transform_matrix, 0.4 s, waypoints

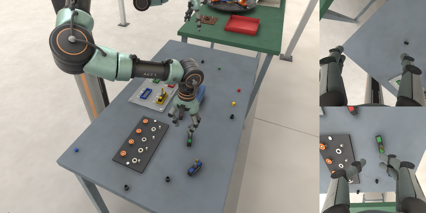R 337 -489 926, 0 -1 -100, 87 -49 1, 30, tips 0 -24 146, 12 23 146, -12 23 146. L 509 257 994, 0 0 -100, 31 -95 0, 126, tips 0 75 145, 12 -74 147, -12 -74 147. Base. Camera 215 -973 1512, 5 71 -70, 100 -8 0
right matrix: 0.486 0.874 0.002 0.337 0.874 -0.486 -0.006 -0.489 -0.005 0.005 -1.000 0.926; gripper: 0.030; thumb: 0.000 -0.024 0.146; index: 0.012 0.023 0.146; middle: -0.012 0.023 0.146
left matrix: 0.949 0.314 0.003 0.509 0.314 -0.949 0.001 0.257 0.004 0.000 -1.000 0.994; gripper: 0.126; thumb: 0.000 0.075 0.145; index: 0.012 -0.074 0.147; middle: -0.012 -0.074 0.147
base: 0.000 0.000 0.000

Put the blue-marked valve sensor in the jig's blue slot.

right matrix: 0.787 0.617 -0.005 0.365 0.617 -0.787 0.001 -0.617 -0.003 -0.004 -1.000 0.926
left matrix: 0.949 0.314 0.003 0.509 0.314 -0.949 0.000 0.257 0.003 0.001 -1.000 0.994
